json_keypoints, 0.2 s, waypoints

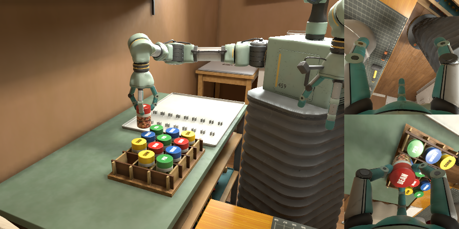R 537 -336 196, -1 0 -100, -42 91 0, 48, tips 0 -29 145, 28 17 146, -30 18 146. L 304 255 328, 0 0 -100, 0 -100 0, 142, tips 0 82 147, 71 -41 147, -71 -41 147. Base. Camera 1000 619 594, -49 -79 -37, -85 53 0
{"right": {"points": [537.6, -336.4, 316.1, 551.1, -367.2, 195.9, 522.2, -305.4, 196.2], "thumb": [0.0, -29.4, 145.4], "index": [27.6, 16.6, 146.1], "middle": [-29.6, 18.1, 146.2]}, "left": {"points": [303.8, 255.4, 447.6, 303.6, 174.2, 327.7, 303.6, 336.3, 327.6], "thumb": [0.0, 82.0, 146.6], "index": [71.1, -41.1, 146.5], "middle": [-71.1, -41.0, 146.5]}, "base": [0.0, 0.0, 0.000]}

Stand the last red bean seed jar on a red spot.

{"right": {"points": [594.4, -280.9, 316.9, 605.6, -305.0, 196.8, 583.0, -256.4, 197.0], "thumb": [0.0, 1.8, 129.4], "index": [-13.2, -5.9, 119.1], "middle": [13.2, -5.3, 118.3]}, "left": {"points": [303.6, 255.8, 447.5, 303.5, 174.5, 327.7, 303.5, 336.6, 327.4]}}
